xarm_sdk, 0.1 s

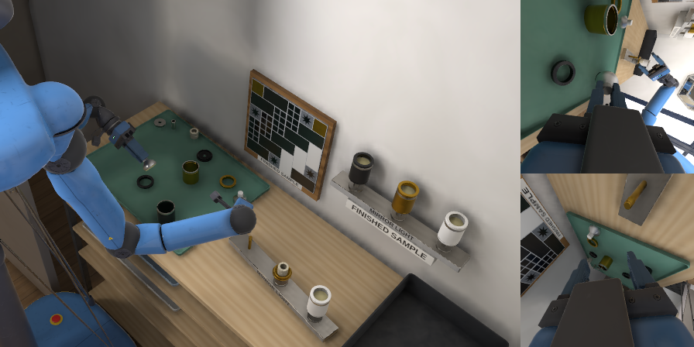R 514 -355 140, 45 53 -72, -80 -12 -59, 70. L 472 25 129, 14 -85 -50, -1 -51 86, 17. Base. Camera -368 -1126 1573, 54 42 -73, 68 -73 8
right.set_servo_cartesian([514.5, -354.7, 140.0, -140.6, 21.4, -64.8])
right.set_gripper_position(637)
left.set_servo_cartesian([471.7, 25.3, 129.3, 120.2, -4.6, 6.8])
left.set_gripper_position(150)
base.move(0.0, 0.0, 0.0)

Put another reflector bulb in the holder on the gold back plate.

right.set_servo_cartesian([515.5, -317.8, 142.6, -132.7, 21.8, -56.4])
left.set_servo_cartesian([485.0, 21.4, 140.3, 110.9, -3.5, 7.9])
left.set_gripper_position(106)
